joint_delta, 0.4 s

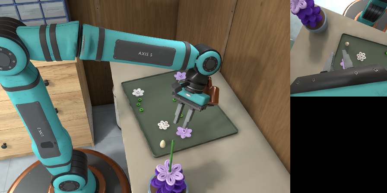R joints 13 -9 114 -17 93 -39, 461 -160 128, -37 -21 -90, -46 89 -2, 25. Camera 129 -660 785, 28 68 -67, 93 -38 -1

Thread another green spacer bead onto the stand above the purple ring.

R400550508539467606500
